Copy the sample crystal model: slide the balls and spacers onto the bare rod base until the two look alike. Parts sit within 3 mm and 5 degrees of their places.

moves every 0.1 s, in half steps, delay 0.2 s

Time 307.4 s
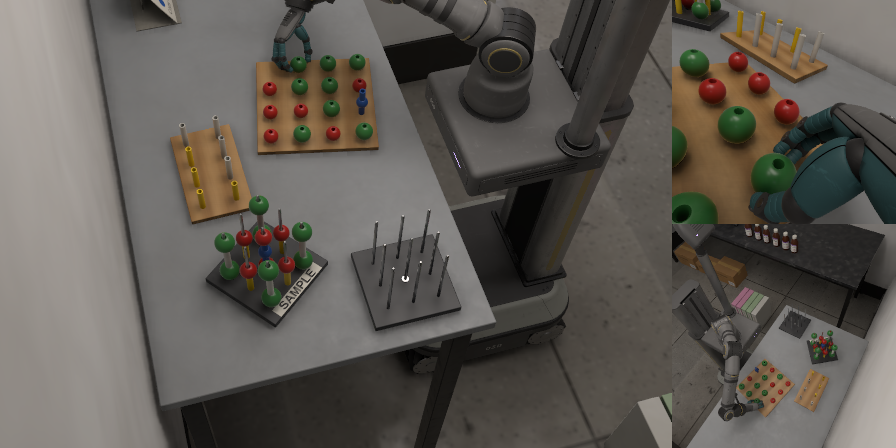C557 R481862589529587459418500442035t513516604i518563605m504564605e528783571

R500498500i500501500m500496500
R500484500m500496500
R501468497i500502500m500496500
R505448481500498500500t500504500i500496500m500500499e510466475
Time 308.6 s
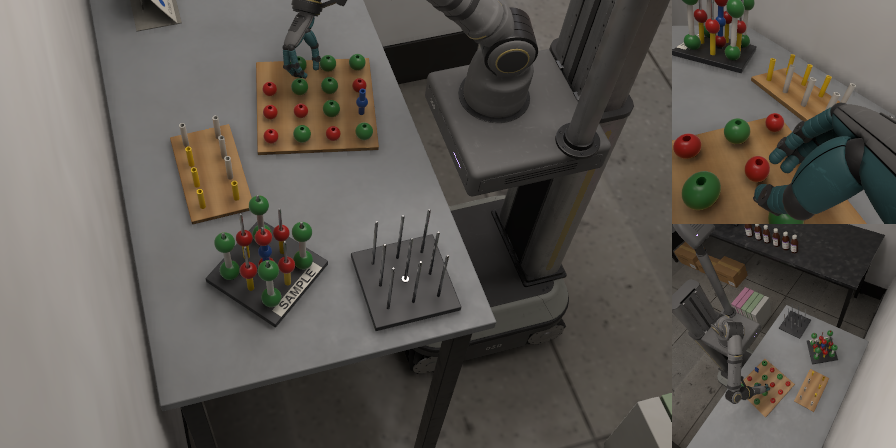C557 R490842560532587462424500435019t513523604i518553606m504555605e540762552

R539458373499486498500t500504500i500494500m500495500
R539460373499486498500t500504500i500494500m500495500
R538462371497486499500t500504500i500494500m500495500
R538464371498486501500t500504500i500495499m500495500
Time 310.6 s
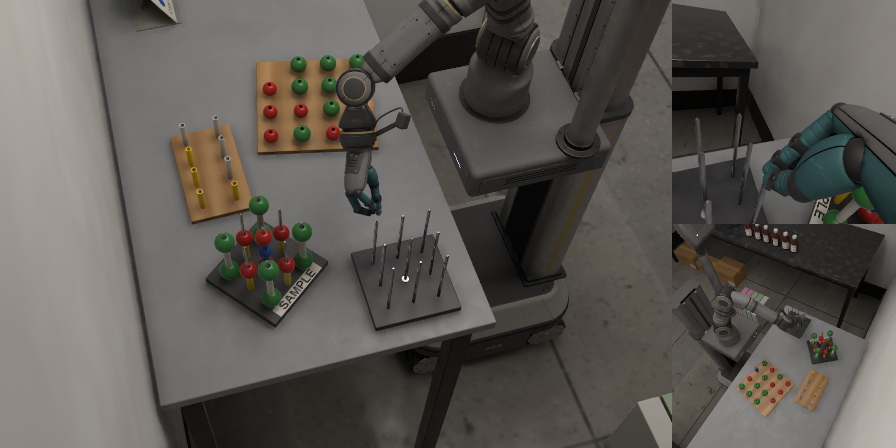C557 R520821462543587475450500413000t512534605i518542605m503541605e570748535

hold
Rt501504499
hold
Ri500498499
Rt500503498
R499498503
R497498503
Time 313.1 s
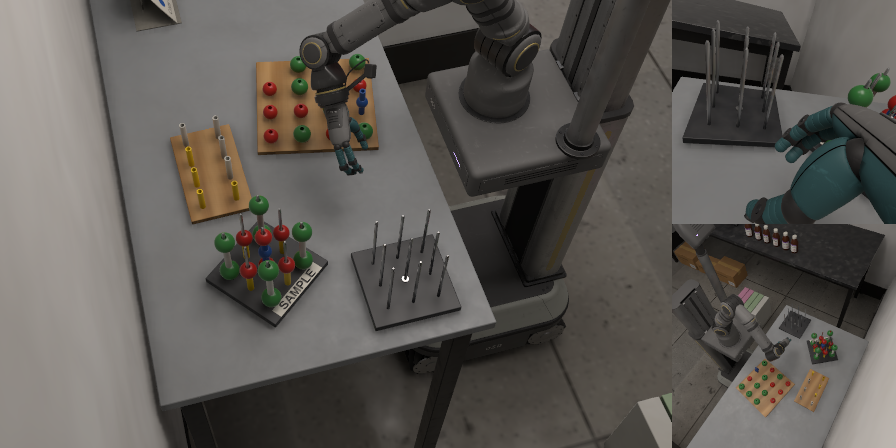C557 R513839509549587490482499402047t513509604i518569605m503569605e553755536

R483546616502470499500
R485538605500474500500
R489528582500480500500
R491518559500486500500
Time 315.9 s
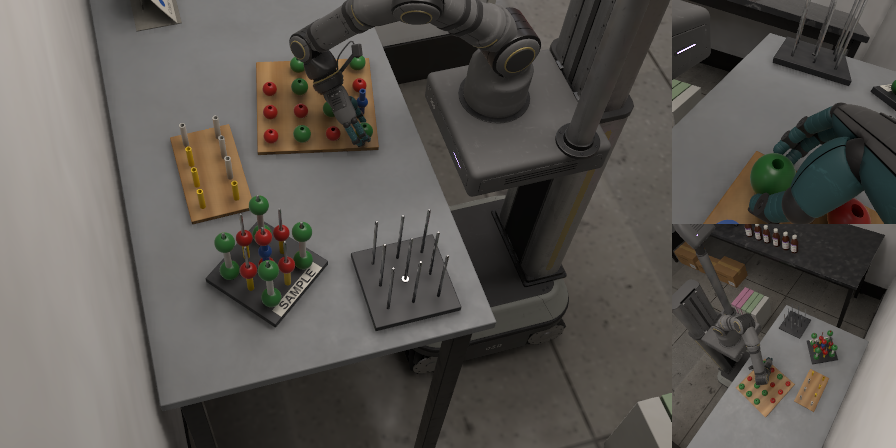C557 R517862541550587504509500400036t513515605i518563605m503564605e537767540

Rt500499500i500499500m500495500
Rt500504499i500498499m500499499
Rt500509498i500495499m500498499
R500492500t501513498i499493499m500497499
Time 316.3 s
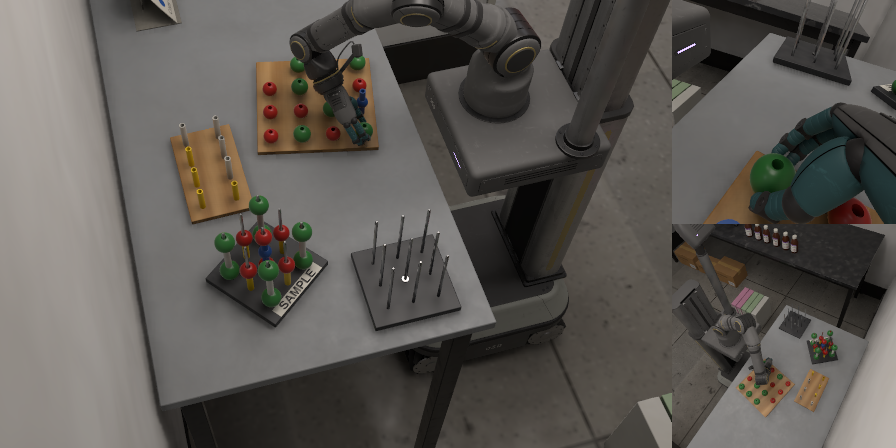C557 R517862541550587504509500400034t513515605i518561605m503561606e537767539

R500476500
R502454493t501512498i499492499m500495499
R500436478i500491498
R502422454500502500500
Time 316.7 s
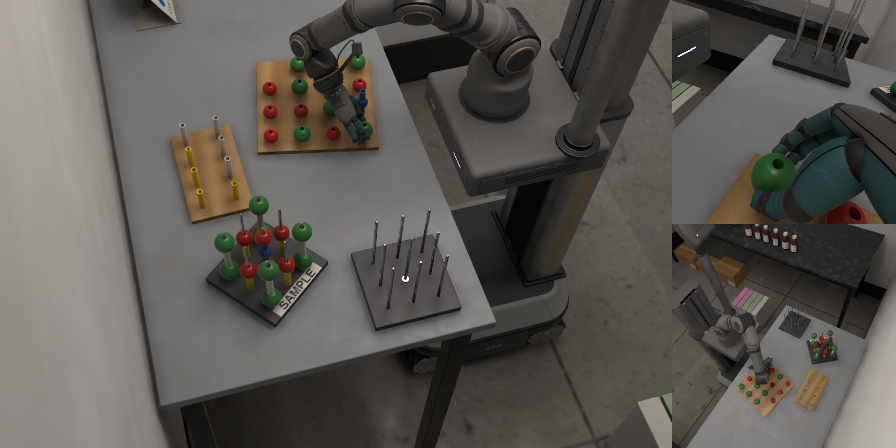C557 R517858541550587504509500400032t513517604i517561606m503561606e539765539

R503418426500504500500
R503418404500506500500
R505422391499508498500t501514497m501495498
R505426386499510498500
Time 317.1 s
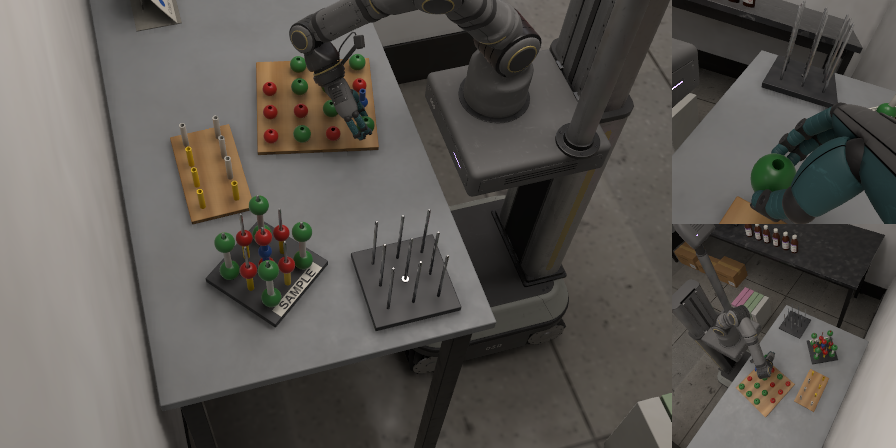C557 R518845530549587504507500400031t513517604i518560605m503561606e548757538

R506430382499510498500e551474487
R505434380500510500500
R504440378500508500500
R505444376498508501500
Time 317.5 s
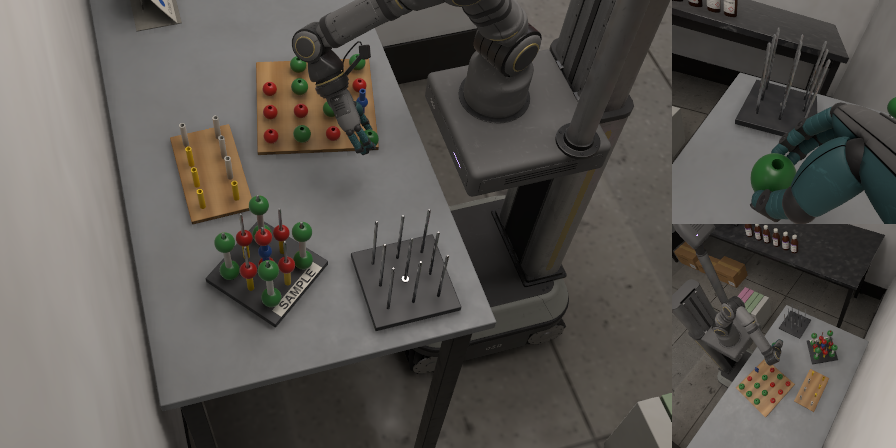C557 R518833510550587501502501400031t513517604i518560605m504561605e558752536

R505448376497508499500
R506454373497510499500
R506462371498510501500
R505472374498508501500
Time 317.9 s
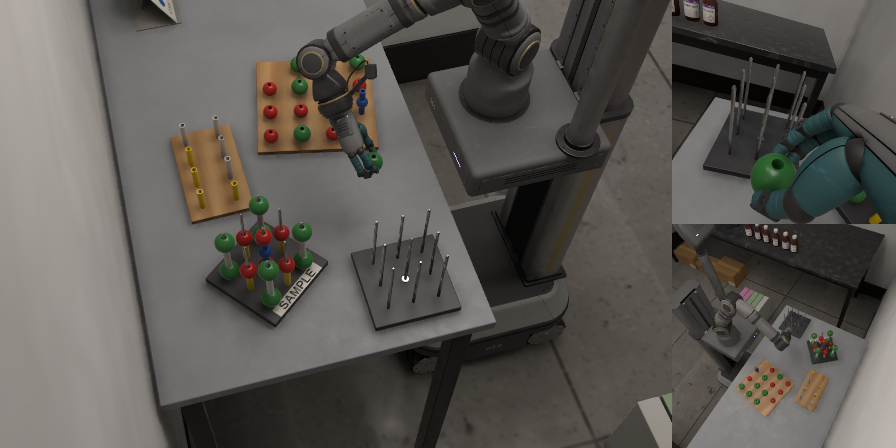C557 R519823486550586499496501400031t513517604i518560605m504561605e561751534

R504482383498506501500
R503492402500506500500e497520458
R501500426
R502504454
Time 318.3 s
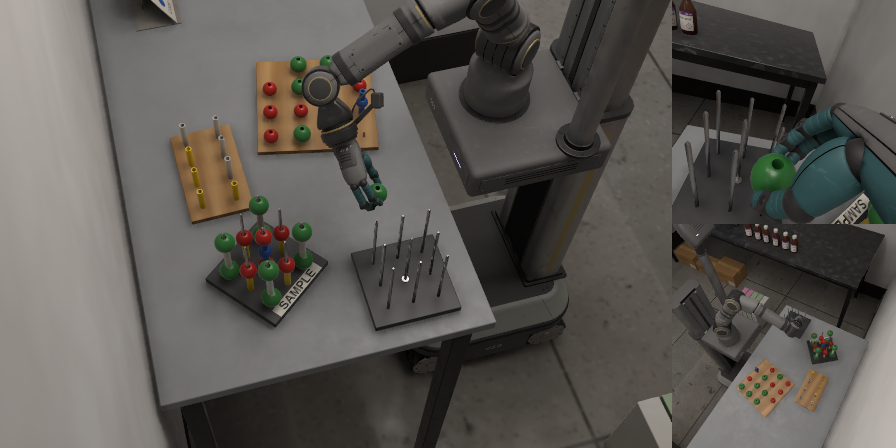C557 R520820468550587497493501400031t513517604i518560605m504561605e561753528

R500504478498502501500
hold
hold
hold
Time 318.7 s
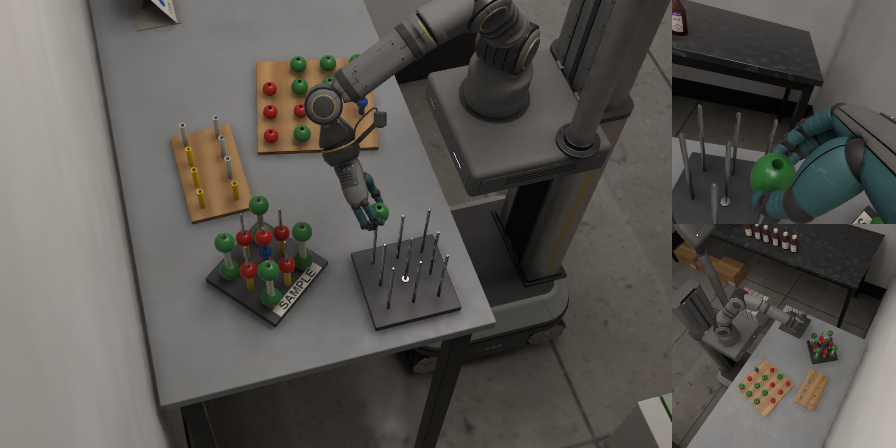C557 R520821462550587496492500400031t513517604i518560605m504561605e561755525

hold
hold
hold
R497498503
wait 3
R498500501502500495500
R496500501503500492500
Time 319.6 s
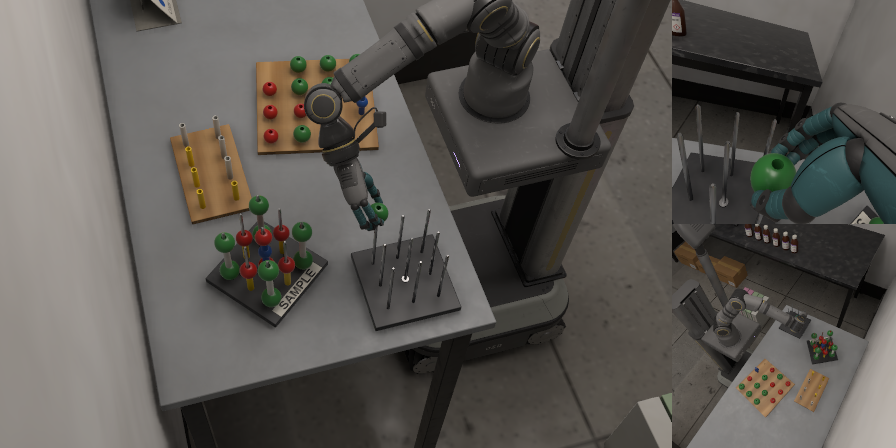C557 R520821462550587496492500400031t513517604i518560605m504561605e561755525

R496506501
R498512501500500496500
R499520503
R499528503
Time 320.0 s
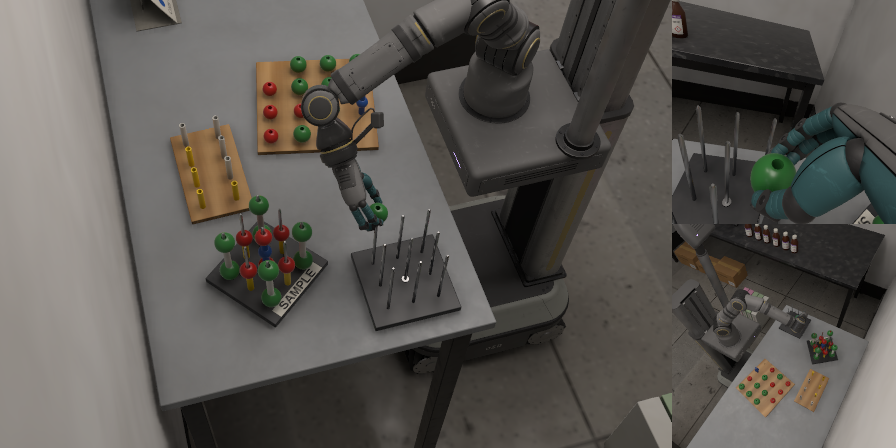C557 R520822462553585497492502400031t513517604i518560605m504561605e560756524

R499538503
R501554502
R501574502
R498592501
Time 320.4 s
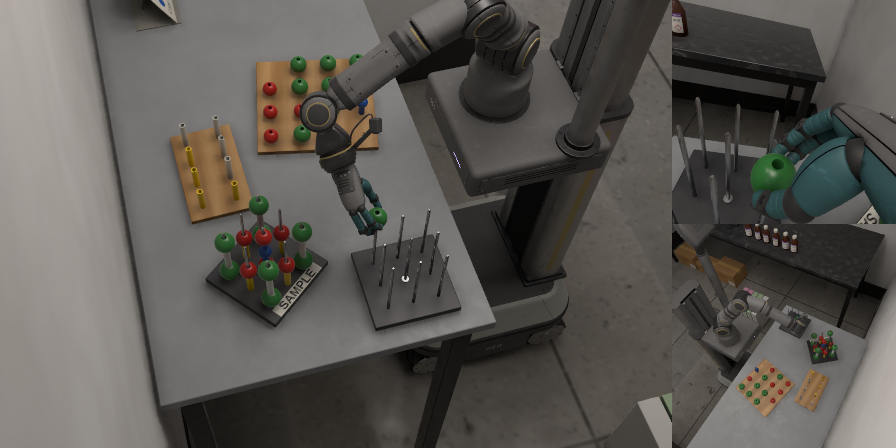C557 R520828462553585497492502400031t513517604i518560605m504561605e558758523

R498606501
R499612503
R499606503e473546470
R501592502
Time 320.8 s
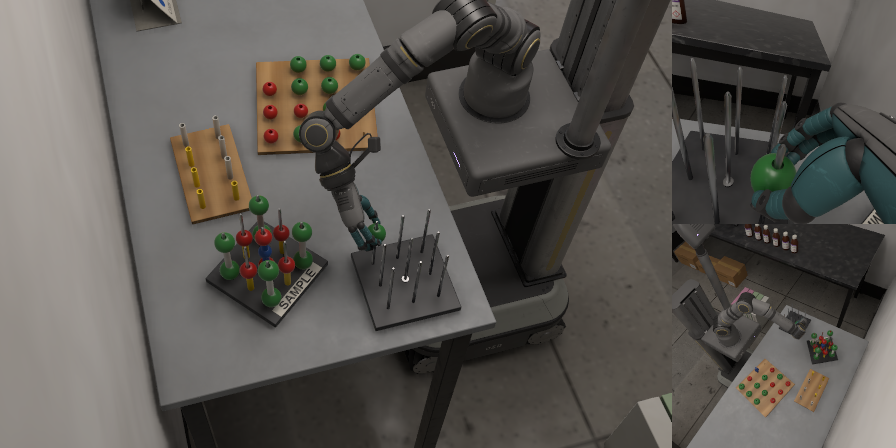C557 R520842462553585497492502400031t513517604i518560605m504561605e553764519

R501570502
R499550503t502514497i499491498m500495499
R499528503
hold
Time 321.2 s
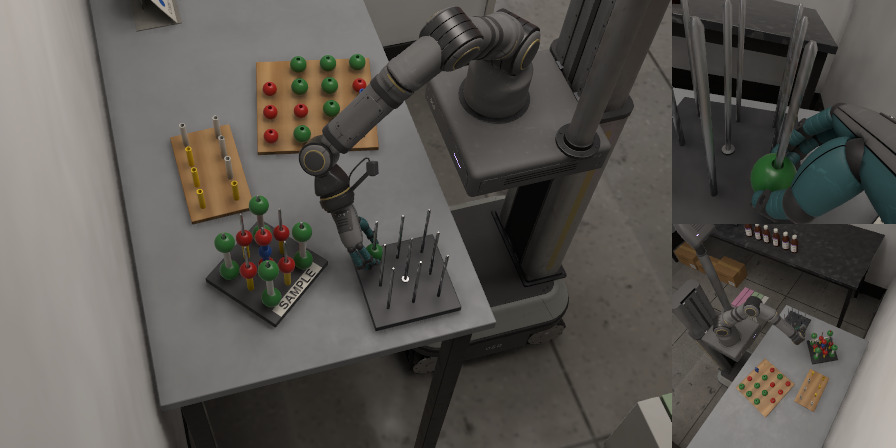C557 R520859462553585497492502400031t513517604i518560605m504561605e549770515

hold
hold
Rt501511498i500493499m500496499
R499494503t500504500i500498500m500499500
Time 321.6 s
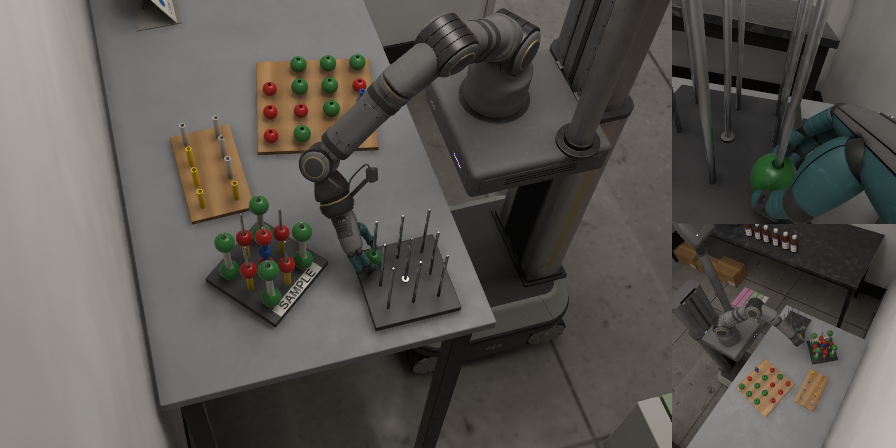C557 R520860462553585497492502400031t513517604i518560605m504561605e549771514

R499482503t500499500i500501500m500501500
R499464503t500499500i500501500m500501500
R501438502t500498500i500502500m500502500
R501416502t500498500i500502500m500502500
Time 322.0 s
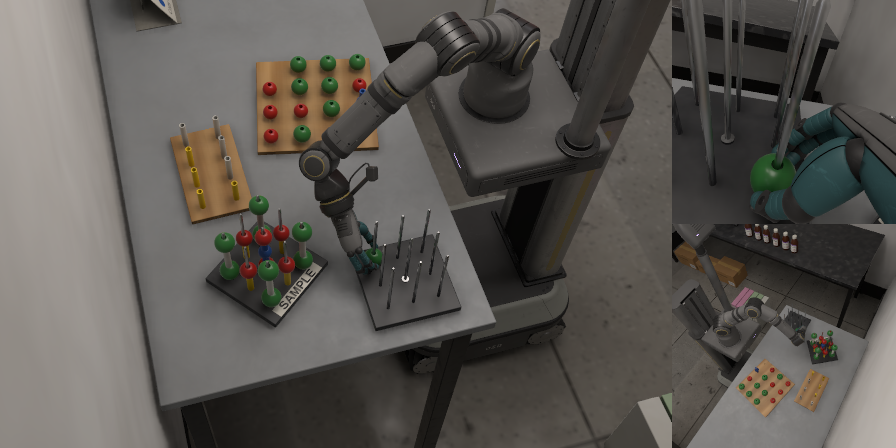C557 R520857462553585497492502400035t513515605i518562606m503562606e549770515

R500394500t500496500i500505500m500505500
R498380501t500497500
R496370506501496502500e537456529
R493374516500490506500e532462526
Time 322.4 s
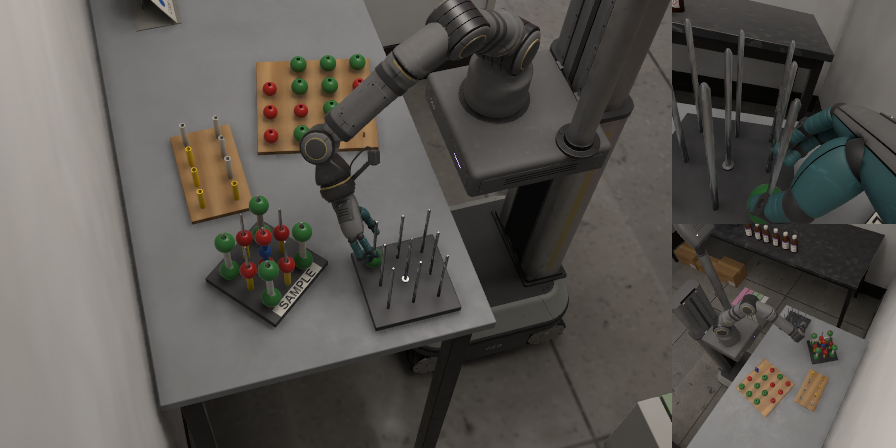C557 R520842462553585497491502400041t513512605i518566606m503566606e554762519

R478398543500480511500
R464430572499474515500
R450470597499468520500
R443502608497466520500t500498500i500502500m500502500
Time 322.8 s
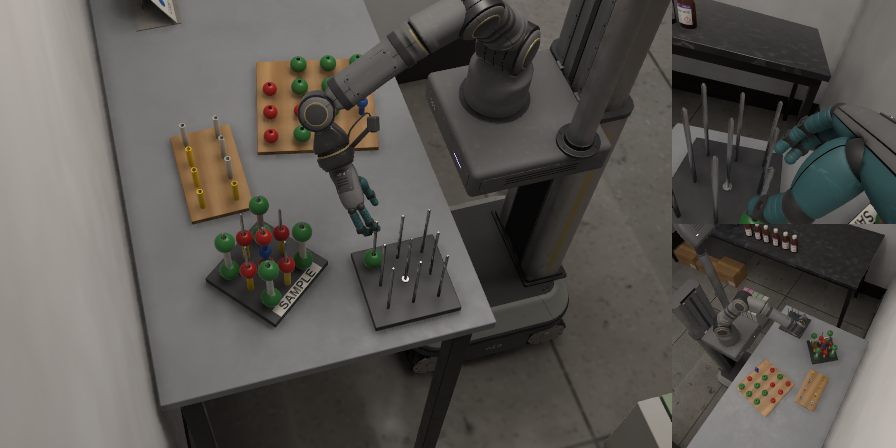C557 R517824467548588502500502400043t513512605i518567606m503567606e558757524

R441526609496464523500
R443540608495462521500t500498500
R445546607493462522500
R447550606493462522500e463522510
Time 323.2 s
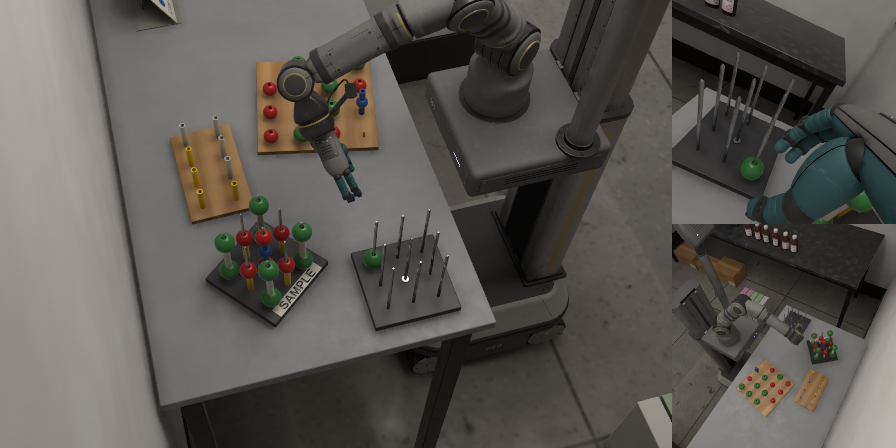C557 R507826486535593508521501402046t513510605i518569606m503569606e553758528

R448552604492462523500i500501500e463524510
R448554604492462523500e459526512
R448554604489462521500e456528519
R447556606488462520500e453532523
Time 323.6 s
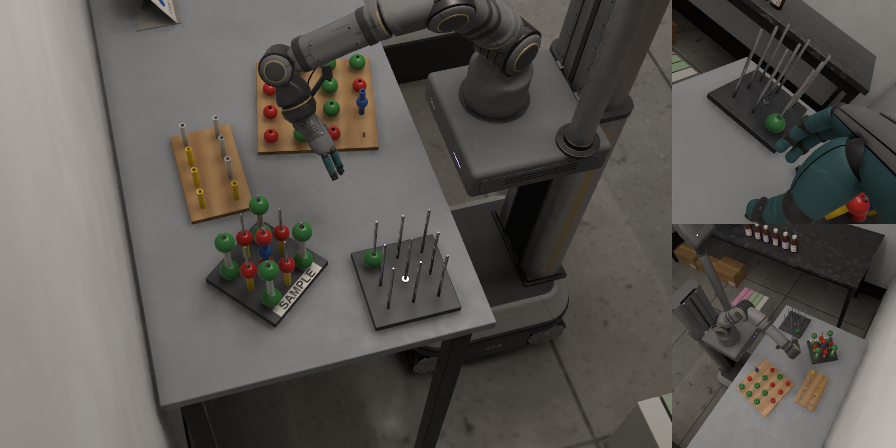C557 R497837506519598510544500410047t513509605i518569606m503569606e546762530

R447554606488464520500
R447552606488466518500
R450546599489470515500
R457540588490474513500
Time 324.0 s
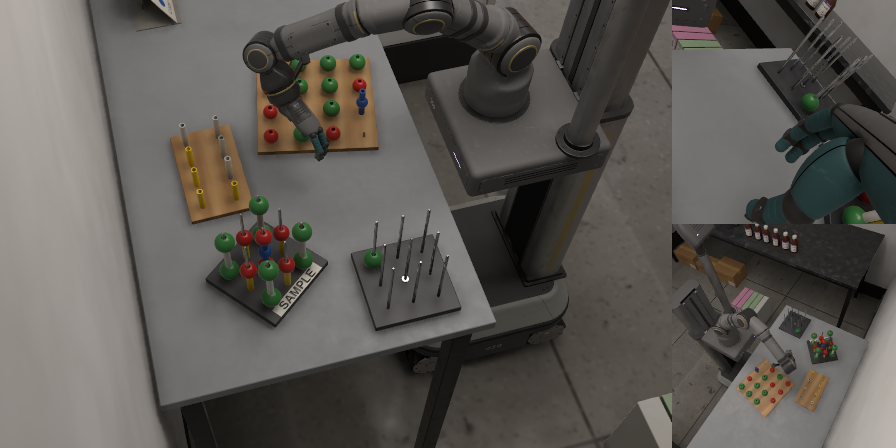C557 R488845521508600506560500420047t513509605i518569606m503569606e538768535

R467528569493480509500
R475518551494486507500
R486508529
R492504514
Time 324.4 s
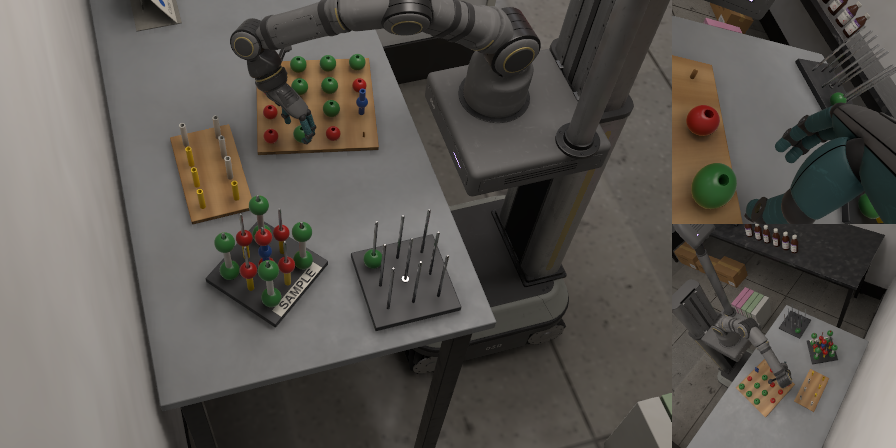C557 R481851535501600500571499429047t513509605i518569606m503569606e532774540

hold
hold
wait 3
R502498499
hold
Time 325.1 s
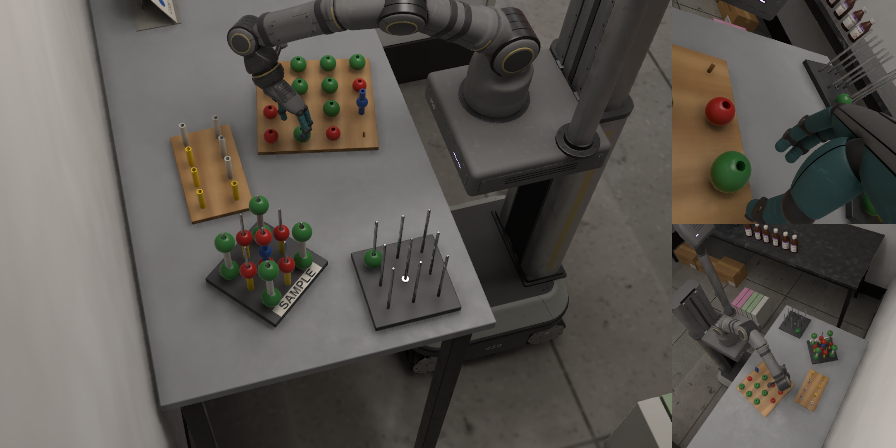C557 R481851536501600500571500430047t513509605i518569606m503569606e531775541

hold
R500500500
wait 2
R504508505
R508518510
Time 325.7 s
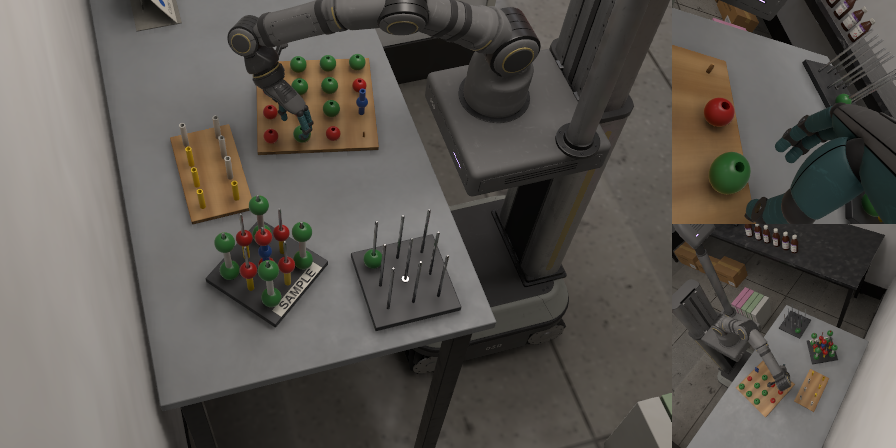C557 R481851536501600500571500430047t513509605i518569606m503569606e531774541

R514528514
R517536515
R514538514e498508494
R511538513t500502500i500498500m500499500
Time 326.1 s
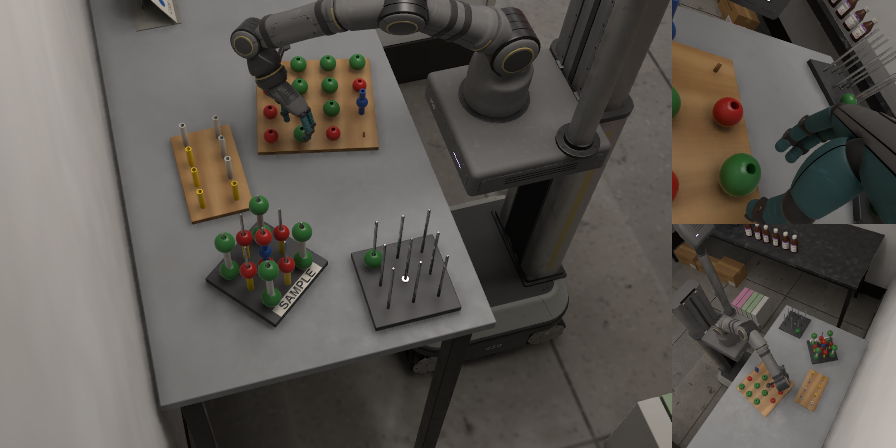C557 R483855537500600500571500430047t513509605i518569606m503569606e531775541

R508530510t500504500m500498500
R507524506t500502500m500497500
R504514505t500505500i500495500m500494500
R501508502m500494500
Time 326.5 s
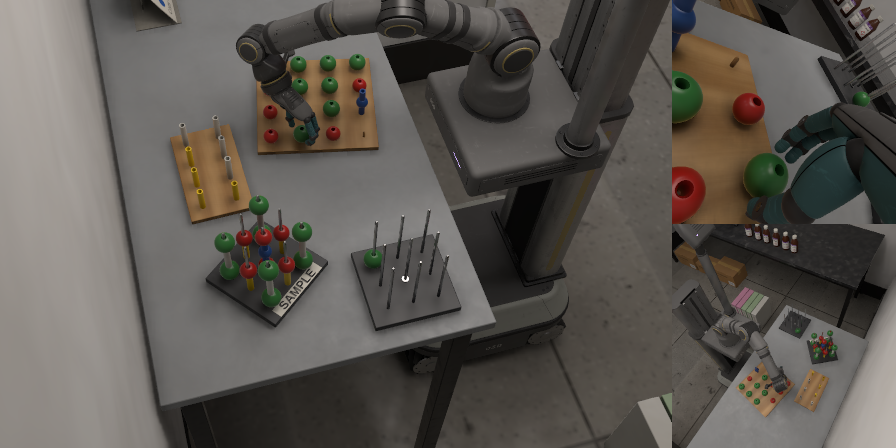C557 R485861539501600500571500430043t513512605i518568606m503567606e530776541

Rt500504500i500495500m500494500
Rt500504500i500494500m500494500
R500500500t500504500i500494500m500499500
Rt500499500i500494500
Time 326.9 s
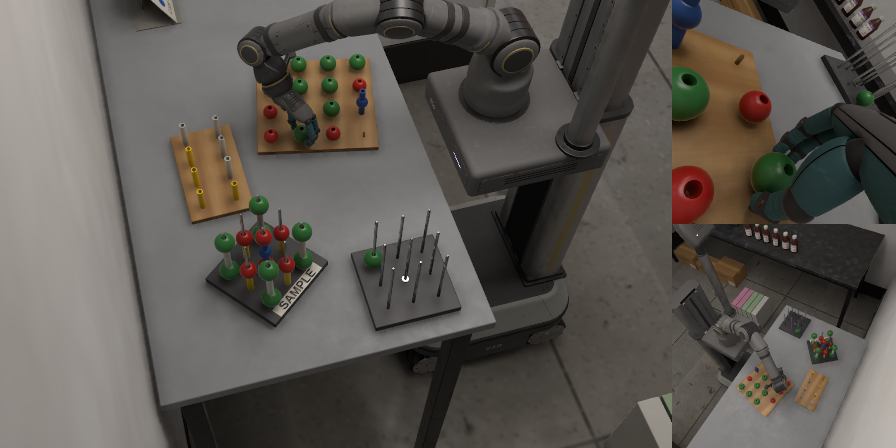C557 R485862539501600500571500430034t513515605i518562606m503561606e530777541

Rt500504499i500497499m500497499
R500496500t500510498i499495498m500495498
R500484500t501512498i499494498
R502466499
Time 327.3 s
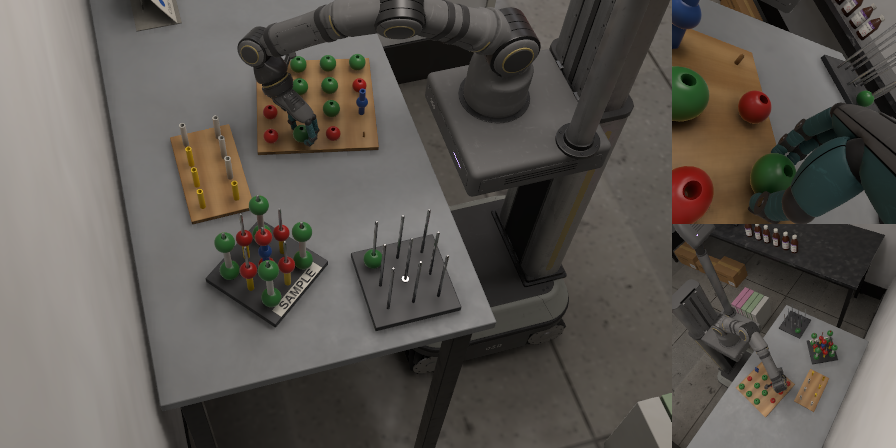C557 R485862539501600500571500430033t513515605i518560605m503560606e530777541

R511444489
R524430473
R543422451500498500500
R559422432t500511498
